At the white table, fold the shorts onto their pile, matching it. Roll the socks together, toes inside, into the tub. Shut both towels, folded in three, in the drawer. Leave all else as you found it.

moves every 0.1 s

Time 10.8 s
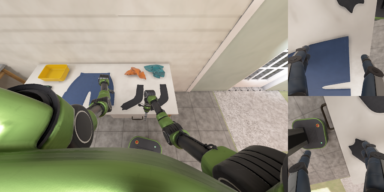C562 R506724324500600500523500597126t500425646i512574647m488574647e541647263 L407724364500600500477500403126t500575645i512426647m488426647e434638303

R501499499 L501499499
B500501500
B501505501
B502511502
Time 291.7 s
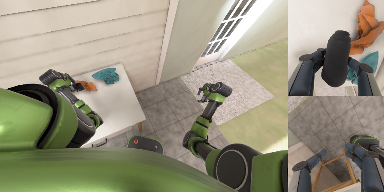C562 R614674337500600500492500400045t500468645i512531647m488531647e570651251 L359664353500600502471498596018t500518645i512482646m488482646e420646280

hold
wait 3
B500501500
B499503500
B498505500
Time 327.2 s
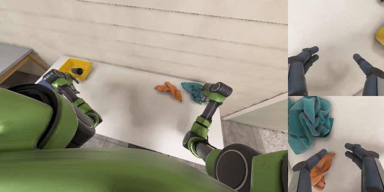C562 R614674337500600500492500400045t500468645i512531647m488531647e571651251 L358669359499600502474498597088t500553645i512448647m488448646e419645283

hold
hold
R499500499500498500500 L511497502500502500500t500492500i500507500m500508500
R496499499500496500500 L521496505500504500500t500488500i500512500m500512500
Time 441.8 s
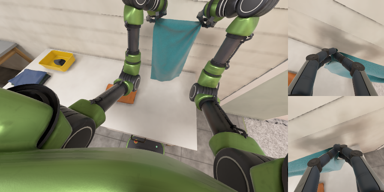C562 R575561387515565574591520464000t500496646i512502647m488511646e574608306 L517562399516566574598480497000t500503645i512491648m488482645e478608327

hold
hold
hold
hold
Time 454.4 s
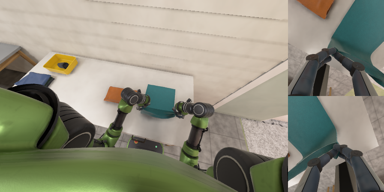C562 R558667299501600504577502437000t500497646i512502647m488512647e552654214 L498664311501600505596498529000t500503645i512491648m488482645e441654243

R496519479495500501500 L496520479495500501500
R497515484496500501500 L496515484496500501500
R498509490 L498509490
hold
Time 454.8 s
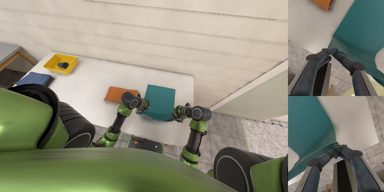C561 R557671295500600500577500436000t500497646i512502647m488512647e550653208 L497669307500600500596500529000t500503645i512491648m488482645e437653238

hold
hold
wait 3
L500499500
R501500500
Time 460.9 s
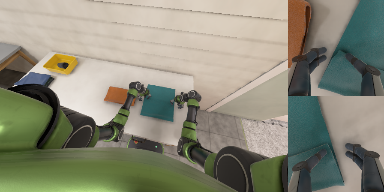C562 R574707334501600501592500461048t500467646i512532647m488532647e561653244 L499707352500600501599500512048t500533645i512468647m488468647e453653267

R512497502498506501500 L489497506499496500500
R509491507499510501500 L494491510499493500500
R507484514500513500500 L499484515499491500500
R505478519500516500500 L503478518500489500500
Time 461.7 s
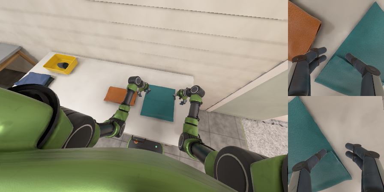C562 R578699341500600499580500440048t500467646i512532647m488532647e563652250 L499699360500600499596500528048t500533645i512468647m488468647e454652273

hold
hold
hold
R499496507500504499500 L502496505500497501500
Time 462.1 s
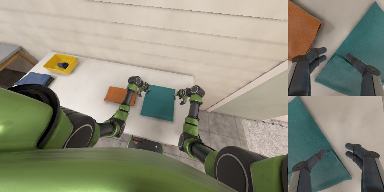C562 R578699341500600499580500440048t500467646i512532647m488532647e563652250 L499699360500600499596500528048t500533645i512468647m488468647e454652273

R498492515499508499500 L506493512500494501500
R496488527499513498500 L511488523500489502500
R495486535499517498500 L515486530499486502500
R494486540499520498500 L517486533499484503500
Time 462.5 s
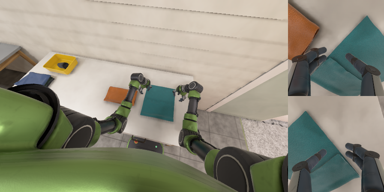C562 R577695351502600498570497428048t500467646i512532647m488532647e564650256 L502695368498600498592502540048t500533645i512468647m488468647e457650279

R494488541499521498500 L518488534499483503500
R494492541498521498500 L518492534499483503500
R493496542498520498500 L519496535499484503500
R493501544497520498500 L520501537499485503500
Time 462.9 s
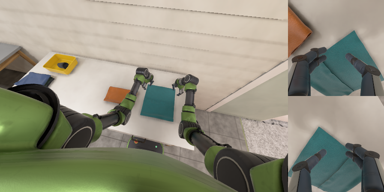C562 R575693363503600494553494415048t500467646i512532647m488532647e564646267 L508693378495600496583506555048t500533645i512468647m488468647e463645290

R492505544497519497500 L520505537499486503500
R493507538497517498500 L517507532499487503500
R494508528498513498500 L513508524499490503500
R496505515499508499500 L508505513
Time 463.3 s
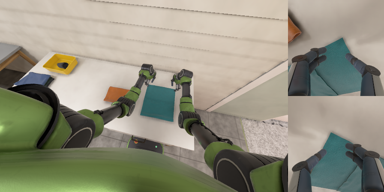C562 R573696376503599489533489406048t500467646i512532647m488532647e563638279 L514696389492599492573511568048t500533645i512468647m488468647e470638301

R498502506 L503502505
hold
hold
hold
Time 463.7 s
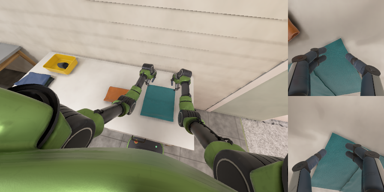C562 R572696378504599489531489406048t500467646i512532647m488532647e563637281 L515696390491599493572511568048t500533645i512468647m488468647e471636303

hold
R500502500 L501502501
R501505500 L502505501
R501509500 L503509502
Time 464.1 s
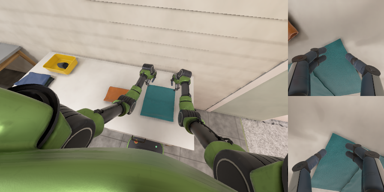C562 R573698378504599489532488406048t500467646i512532647m488532647e563637281 L515698391491599493572511568048t500533645i512468647m488468647e471636304

R501512501501500500500 L503512503500499499500
R501515501 L503515503
R501516501 L503516503
R501517501 L502517502500500500500
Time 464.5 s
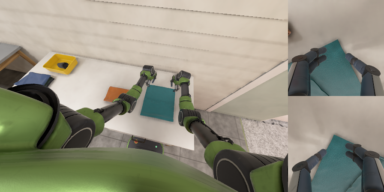C562 R573702379503599490532489406048t500467646i512532647m488532647e563636282 L516702392492599492572511569048t500533645i512468647m488468647e472634306

R501517501 L502516502
R501514501 L501514501
R501511500 L501511500
hold
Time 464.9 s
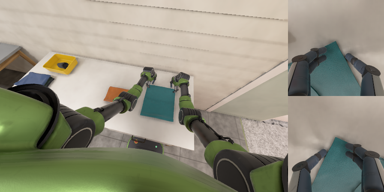C562 R573708379504599490532489406048t500467646i512532647m488532647e564635284 L517708393492599492572511569048t500533645i512468647m488468647e473632307

R500502499
hold
L499499499
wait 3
R499499499
R499500499 L499500499
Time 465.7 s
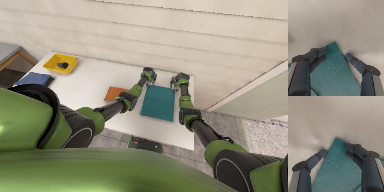C562 R574708379504599490532489406048t500467646i512532647m488532647e564635284 L517708393492599492572511569048t500533645i512468647m488468647e473632308

R499502499 L499501498
R500503498 L499503498
R500503498 L500503498
R500504498 L500503499
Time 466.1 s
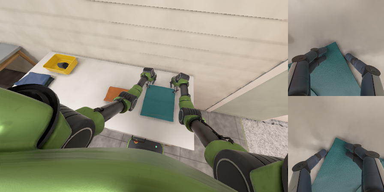C562 R573709380503599490532489406048t500467646i512532647m488532647e564635284 L517709393492599493572511569048t500533645i512468647m488468647e473632308

R500504498 L499504499
L499503498
Rt500499500 L499503498t500501501
hold
Lt500502501
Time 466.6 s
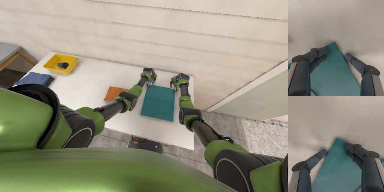C562 R574709380503600491532490406047t500468645i512532647m488532647e564635285 L517709394493600493572510569046t500532645i512468647m488468647e473632309

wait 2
Rt500504501i500494500m500494500 Lt500496501i500505500m500505500
R501504496 L498503497t500496500
R501504495t500504500 L497503496t500495500i500505500m500505500
R501504494t500505500i500494500m500494500 L496504495t500495500i500505500m500505500
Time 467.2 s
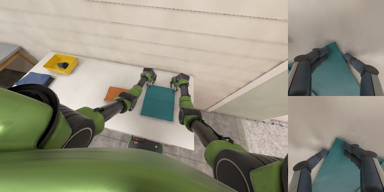C562 R574709380503600491532491406040t500469646i512526647m488526647e564635284 L517709393493600493572510569039t500529645i512473647m488473647e473632308

R501504493t500506500i500494500m500494500 L496503495t500495500i500505500m500505500
R501503494i500494500m500494500 L496503495t500495500i500505500m500505500
R501503494t500505500i500494500m500494500 Lt500495500i500505500m500505500
R501503494t500505500i500494500m500494500 L496503496t500495500i500505500m500505500
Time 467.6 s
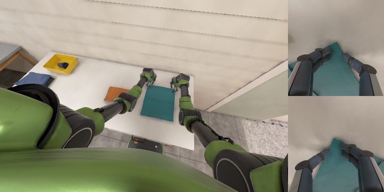C562 R574709379503600491532490406028t500474646i512520647m488520647e564636283 L516709393493600493572510569029t500524645i512479647m488479647e472633307

R501504494t500505500i500494500m500494500 L496503496t500495500i500505500m500505500
Rt500505500i500494500m500494500 L496503495t500496500i500505500m500505500
R501503495t500505500i500493499m500494499 L496503495t500496500i500505500m500506500
R501503494t500505500i500493499m500494499 Lt500496500i500505500m500506500
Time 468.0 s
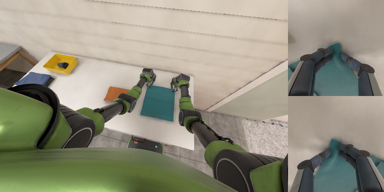C562 R574709378503600491531490406017t500479645i512513647m488514647e564636283 L516709392493599493572510569019t500520645i512484647m488484647e472634306

R501503494t500505500i500494499m500494499 L497503496t500496500i500505500m500506500
R501504495t500505500i500494500m500495500 L497503496t500496501i500505500m500506500
R501504495t500505500i500495500m500495500 L496503496t500496501i500505500m500506500
R501503495t500505500i500495500m500495500 L496504496t500496500i500505500m500506499
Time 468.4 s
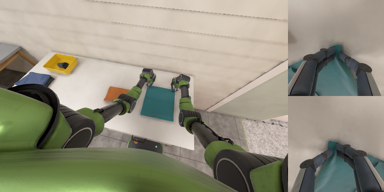C562 R575709377503599491531490406007t500484645i512508647m488508647e564637282 L515709391493599493572510569010t500516646i512489647m488490647e472634306

Rt500505500i500494500m500495500 Lt500494500i500505500m500507499
Rt500505500i500495500m500495500 L497503497t500494500i500505500
Rt500506500i500494500m500495500 Li500506500m500506500
Rt500507500m500495500 Lt500498499i500506499m500506499
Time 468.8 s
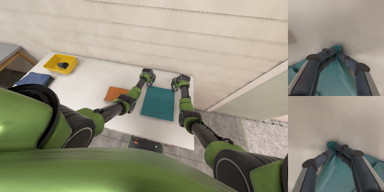C562 R575709377503599490531490406001t500486646i512504647m488505647e564637282 L515709391493599493572510569005t500515647i512493647m488493647e471635306

Rt500505498i500496498m500497499 Li500507499m500507499
R500504497t500512495i500491496m500491496 Lt500493497i500504498m500505498
Rt500518491i500486493m500486493 Lt500486495i500508496m500508496
R500503498t500519491i500486494m500485493 Lt500480492i500512494m500512494
Lt500480491i500512494m500513493
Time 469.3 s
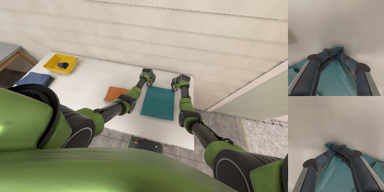C562 R575709377503599490531490406000t500488646i512499646m488503647e564637281 L515709391493599493572510569001t500514646i512496646m488496647e471635306

hold
hold
R499498496501500500500 L498498496500500500500
R498493494502500500500 L498494493501500499500
R497487489503500501500 L497487489502500498500
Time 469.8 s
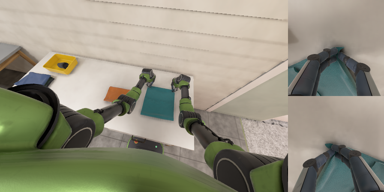C562 R574709376503600491531490406000t500489646i512497645m488502647e564638279 L514709390493599493572510569000t500514646i512496646m488496646e471636304

R496481485504500501500 L496481485503501497500
R495477481504500502500 L495477481504501496500
R495477480505500502500 L494477478504501496500
R495479480505500502500 L493479478503501496500
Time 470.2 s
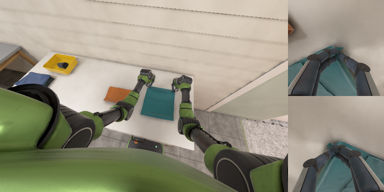C562 R573702371501600496532496405000t500489646i512497645m488503647e563644271 L513702385497600497573504568000t500514646i512496646m488496646e467642295

R495480480505500502500 L493480479503501497500
R495480480504500502500 L494480479503501497500
R496480479504500502500 L495480479503501497500
R496480479505500501500 L495480478503501496500
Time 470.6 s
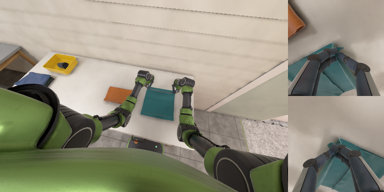C562 R571695365499600502532502405000t500489646i512497645m488502647e561648262 L511695378501600501574499568000t500514646i512496646m488496646e463647286

R496479479505500501500 L495479478503501496500
R496479480505500501500 L495479479503501496500
R496479480504500502500 L495479479504501496500
R496480480504500502500 L495480479503501496500
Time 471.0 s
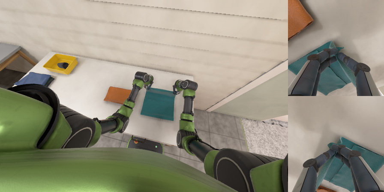C562 R570688358498600508532508405000t500489646i512497645m488502647e560651254 L510688371505600505574493567000t500514646i512496646m488497646e459650279

R496480479505500502500 L495480478504501496500
R496481478506500502500 L495481477504501496500
R496482477506500502500 L495482476504501495500
R496483477506500502500 L494483475504501495500
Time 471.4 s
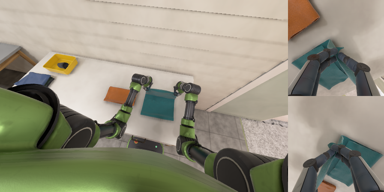C562 R569682351496599514531515406000t500489646i512497645m488502647e559653246 L508682364510599510574486565000t500514646i512496646m488497646e456653271

R496483476506500502500 L494484475504501495500
R495486475506500502500 L494486475504501495500
R495489474506500502500 L494489474504501495500
R495495473506500502500 L494494473504501495500
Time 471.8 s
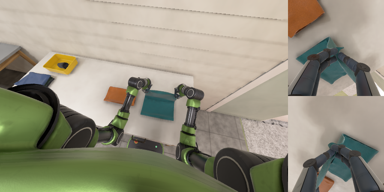C562 R567677344493598521531522407000t500489646i512497645m488502647e557654236 L507677356516598514574478564000t500514646i512496646m488497646e452654262

R495500473506500502500 L494500472504501495500
R495506473505500502500 L494507472504501495500
R495511474505500502500 L494511473503501496500
R495514475505500502500 L494514474503501496500
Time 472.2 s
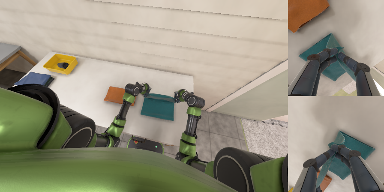C562 R566678335491596527530529409000t500489646i512497645m488502647e554655224 L505678348522596519573471562000t500514646i512496646m488497646e447655251

R495516476505500502500 L495516475503501496500
R495517476505500502500 L495517475503501496500
R496517476504500502500 L495517476503501496500
R496518477504500502500 L495518477503501496500
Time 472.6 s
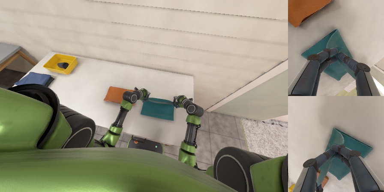C562 R564684328489594533530534411000t500489646i512497645m488502647e550654213 L504684340526594521573466560000t500514646i512496646m488497646e442654240

R496519478504500501500 L495519478503501496500
R496520479504500501500 L495520478503501497500
R496520479504500501500 L495520478503501497500
R496520480504500501500 L495520479503501497500
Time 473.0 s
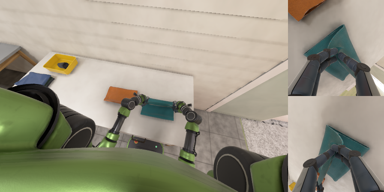C562 R563690321488592537529539413000t500489646i512497645m488502647e547651204 L502691333530592524572461558000t500514646i512496646m488497646e437652230

R496520479504500501500 L495520479503501496500
R496520479504500501500 L495520479503501496500
R496520479504500502500 L495520478
R496520479504500502500 L495520478502501497500
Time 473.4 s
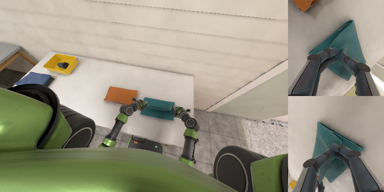C561 R561697315486590541529543414000t500489646i512497645m488502647e543649196 L501697326534590527571457556000t500514646i512496646m488497646e434649223

R496519479504500501500 L495519479502501497500
R496516482503500501500 L496516481502501497500
R497513485503500501500 L496512485502500498500m500511495
L498507491
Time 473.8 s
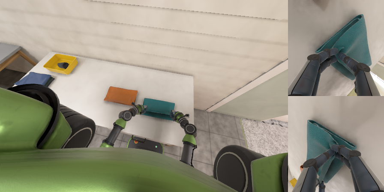C561 R560703309485588545528547416000t500489646i512497645m488502647e539646192 L499703320537588529570453554000t500514646i512496646m488497646e431646217

hold
hold
R500500500
hold
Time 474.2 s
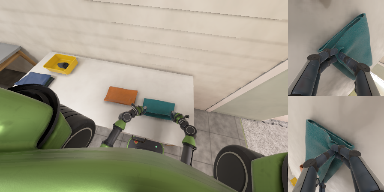C561 R560704308485588545528548417000t500489646i512497645m488502647e538646191 L499704319537588529570453554000t500514646i512496646m488497646e431646216

hold
R500500499496500498500t500515492i500494496m500490494 L500500499498501503500t500483492i500509496m500509496
R500500498492500497500t500504497i500507500m500502498 L500500499495502506500t500494496i500498499m500497499
R500500499489500496500t500492499i500521501m500516500 L501500499493502509500t500506499i500485501m500485501
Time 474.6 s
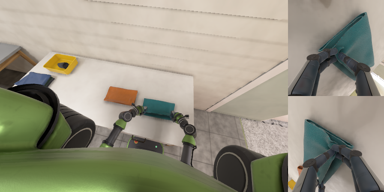C561 R560704307486590541529543414000t500490645i512500645m488504646e539646191 L499704319534590526572457554002t500514645i512495646m488495645e431646217

R500501498487500496500t500487500i500518501m500520500 L500500499492501510500t500510500i500481501m500481501
R500501498487500496500t500485501i500522502m500520501 L500500498492501510500t500512501i500482501m500482501
R500501497487500496500t500492501i500513501m500511501 L499499498492501510500t500507500i500491500m500490500
R501500494489499496500m500504500 L497500494493502509500m500496500
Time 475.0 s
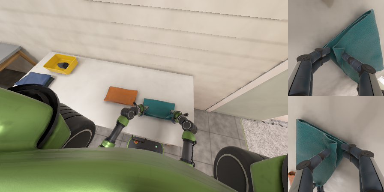C561 R560705306491596527530529409030t500476645i512522647m488524647e543647193 L499704317524596517577471557030t500524645i512477647m488477646e431648222

R502500490490498496500i500502500 L494500491494502509500
R503500486490498496500m500499500 L492501488494502508500
R503500485490498496500 L492500487494502508500
R502500485490498496500 L492501487494502508500t500498500i500502500m500502500
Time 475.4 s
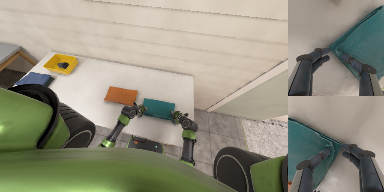C561 R561705302494598517533518407030t500476646i512523647m488523647e545648194 L496705314516598511580481556031t500525645i512477646m488477646e431648224

R502500485491498496500 L492500487494503509500t500495499i500504499m500504499
R503501485491497496500 L492501487494503509500t500501500i500499500m500499500
R503501485491497497500 L492500487494502508500t500501500i500499500m500499500
R503501485490497497500 L491501487494502508500t500502501
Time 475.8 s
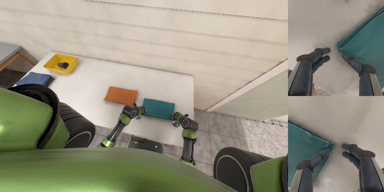C561 R562705296498600505537505407030t500476646i512523647m488523647e545648194 L493705309505600503583494555029t500524645i512478646m488477646e430649225

R503499486491498497500 L491499488495502508500
R503491489494497497500 L493492491496503506500
R503483493497496499500 L495483495498504503500
R502476496499494500500 L496476499500505500500
